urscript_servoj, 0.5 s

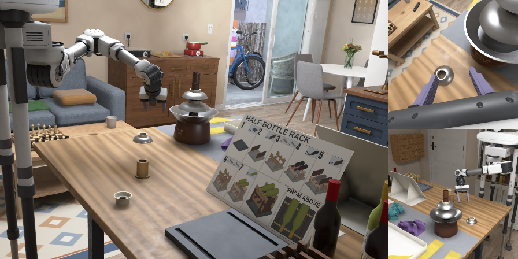R joints -45 106 98 126 112 101 -133, 700 -5 168, 40 49 -77, 78 -62 1, 65. Torso joints 662. Base. Camera -160 -1459 598, 57 77 -29, 81 -58 7
servoj([-0.7805, 1.8414, 1.7188, 2.2054, 1.9507, 1.7573, -2.3142])
rq_move(105)
set_torso([0.662])
set_base([0.000, 0.000, 0.0000])

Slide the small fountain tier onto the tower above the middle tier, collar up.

servoj([-0.8252, 1.7550, 1.9077, 2.2330, 2.0347, 1.7016, -2.4894])
set_base([0.000, 0.000, -0.0001])
